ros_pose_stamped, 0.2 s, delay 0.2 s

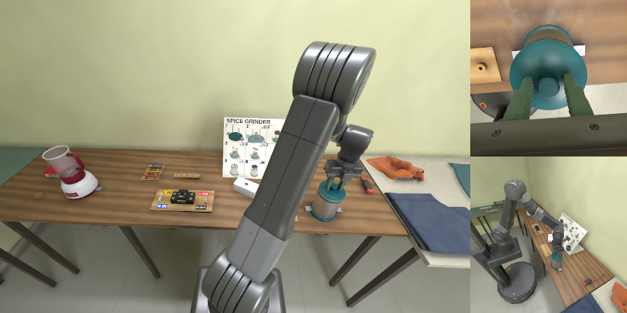R 436 -359 159, 0 0 -100, -1 -100 0, 36. Base. Camera -84 1 738, 76 3 -64, 4 -100 0
pose: {position: {x: 0.4359, y: -0.3586, z: 0.1592}, orientation: {x: -1.000, y: 0.003, z: -0.001, w: 0.000}}
gripper: {position: 0.0364}
base: {forward: 0.0000, left: 0.0000, turn_left: 0.000}

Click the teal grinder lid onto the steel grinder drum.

pose: {position: {x: 0.4328, y: -0.3550, z: 0.1924}, orientation: {x: -1.000, y: 0.003, z: -0.001, w: 0.001}}
gripper: {position: 0.0764}
